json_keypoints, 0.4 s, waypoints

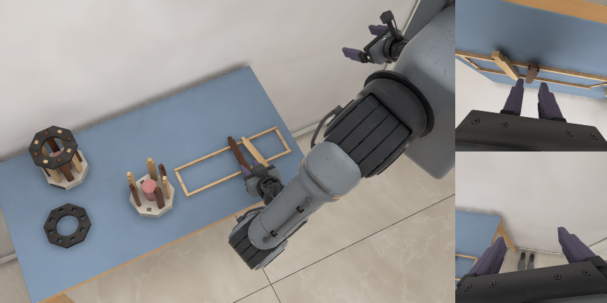R 317 -263 287, 77 -14 -62, -6 -99 15, 94. L 326 157 57, 74 -26 -62, 33 94 0, 29. Base. Camera -79 687 1493, 30 -33 -90, -70 -71 2
{"right": {"points": [224.7, -245.8, 361.8, 320.5, -206.9, 278.4, 313.1, -319.4, 295.4]}, "left": {"points": [237.6, 187.8, 131.1, 334.5, 179.9, 56.7, 318.4, 134.0, 56.6]}, "base": [0.0, 0.0, 0.000]}

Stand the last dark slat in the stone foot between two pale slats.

{"right": {"points": [225.1, -245.8, 361.8, 320.8, -206.8, 278.4, 313.5, -319.3, 295.3]}, "left": {"points": [246.0, 184.2, 102.9, 342.9, 176.4, 28.5, 326.8, 130.5, 28.2]}, "base": [0.3, 0.0, 0.000]}
